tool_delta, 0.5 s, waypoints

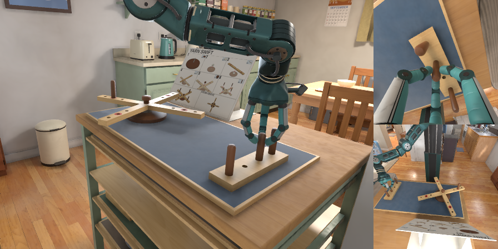R 199 239 592, 0 100 0, -27 0 -96, 19, tips 0 -16 153, 16 9 152, -16 9 152. Base. Camera 332, 1 34 94, 100 -4 0

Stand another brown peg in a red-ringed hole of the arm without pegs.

R499497482500500500481t500521489i475485484m525486484 B500500500
